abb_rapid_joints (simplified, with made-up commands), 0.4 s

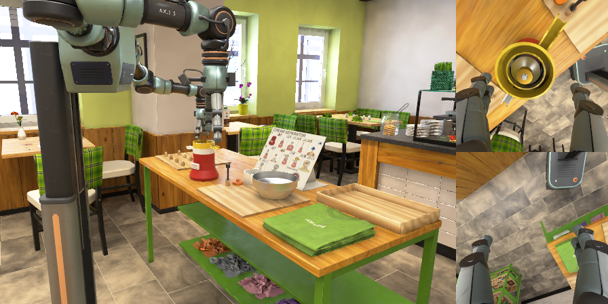R joints -3 93 119 91 -86 -61, 392 -430 440, 0 0 -100, 0 100 0, 126, tips 0 -75 146, 12 74 147, -12 74 147. L joints 4 63 65 64 -82 47, 392 666 250, 0 0 -100, -36 -93 0, 126, tips 0 74 146, 12 -73 147, -12 -72 148. Torso joints 932. Base. Camera 338 -1234 562, 10 97 -21, 99 -10 0
T_ROB_R: MoveAbsJ [-3.2,93.4,119.2,91.5,-85.7,-60.8], v10, fine, tool0;
T_ROB_R: g_MoveTo 126.1;
T_ROB_R: Set_thumb [0.0,-74.9,145.6];
T_ROB_R: Set_index [11.5,73.6,146.7];
T_ROB_R: Set_middle [-11.5,73.6,146.7];
T_ROB_L: MoveAbsJ [4.0,63.0,65.3,63.6,-82.5,46.9], v10, fine, tool0;
T_ROB_L: g_MoveTo 126.1;
T_ROB_L: Set_thumb [0.0,73.7,146.4];
T_ROB_L: Set_index [11.5,-72.9,147.1];
T_ROB_L: Set_middle [-11.5,-72.1,147.6];
Set_torso [931.9];
Set_base [0.0,0.0,0.0];

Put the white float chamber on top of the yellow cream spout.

T_ROB_R: MoveAbsJ [-3.7,94.3,119.1,92.0,-84.7,-60.8], v10, fine, tool0;
T_ROB_L: MoveAbsJ [-2.1,67.3,70.6,69.3,-80.5,50.8], v80, fine, tool0;
T_ROB_L: Set_thumb [0.0,74.3,146.2];
T_ROB_L: Set_index [11.5,-73.5,147.0];
T_ROB_L: Set_middle [-11.5,-74.1,146.6];
